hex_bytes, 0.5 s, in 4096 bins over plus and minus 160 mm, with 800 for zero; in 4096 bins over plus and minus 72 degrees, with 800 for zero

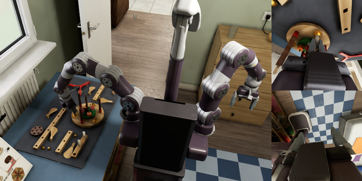R 632 858 915, 0 100 0, 98 0 -21, 94. L -347 1078 1053, 21 97 15, -60 0 80, 12. Base. Camera 1166, 3 65 76, 100 -5 0

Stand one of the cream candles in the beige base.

8008008008008008000007FA806800800800800AD5800800800
